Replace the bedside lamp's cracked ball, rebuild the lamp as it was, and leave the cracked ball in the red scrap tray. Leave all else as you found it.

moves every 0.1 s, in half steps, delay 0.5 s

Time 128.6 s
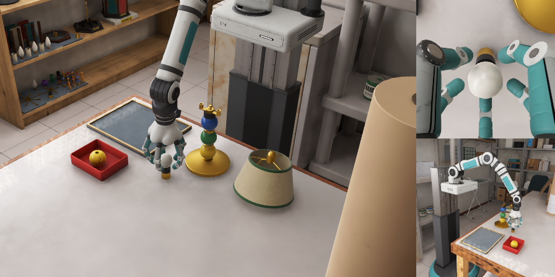C534 R476740562500600501529501404056t500464647i534489647m521529647r479529647l466489647e508601621

Rt500506500i494502500m497495500r504495500l506502500
Rt500503499i498501499m499498499r501498499l502501499
R500496502t500510495i487505493m493490493r508489493l512504493
R500480502500496500500t500518489i477508484m486481485r514480484l523507485
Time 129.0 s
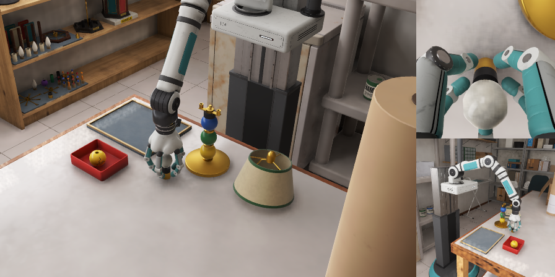C534 R476745563500600500529500404036t500475647i524492647m515521647r485521647l475492647e507604621

R500458502500490500500t500522486i470509479m482475480r518474479l529509480
R507436507500480500500i472509480
R513420513500472500500m483476481
R520412516500468500500
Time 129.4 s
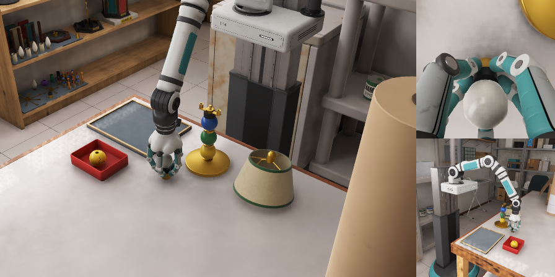C534 R476745563500600500529500404027t500479648i520493648m513517648r488518648l480493648e507604621

R526412517500466500500l527510481
R530412519500466500500
R533414522500466498500
R537418524500466498500
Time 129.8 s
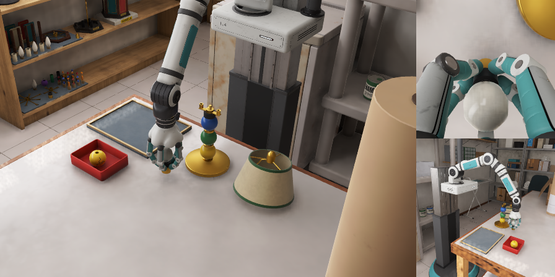C534 R477735563500600500539500408024t500481646i518494646m512516646r489517647l481494646e510593624

R539420526502466500500
R543422527502466500500
R546424529500466500500
R550428533500466500500
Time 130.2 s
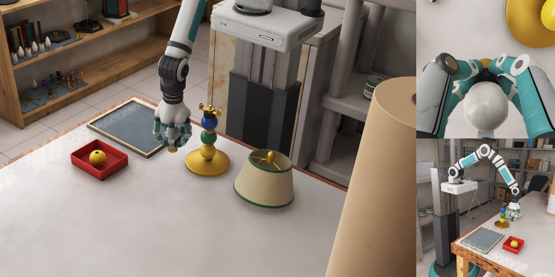C534 R483715566499600500561500421024t500481646i518494646m512516646r489517647l481494646e516578632

R554434534500466498500
R556446534502468498500
R552460534502472500500
R539482526500478500500
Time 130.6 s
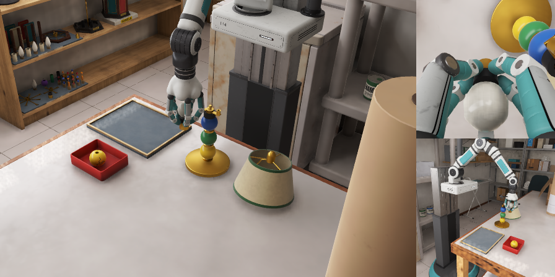C534 R493698572500600500580500440024t500481646i518494646m512516646r489517647l481494646e524565642

R524498517500486500500
R511504509
Rt500520488i473509482m482477481r516474480
R500498504500500498500
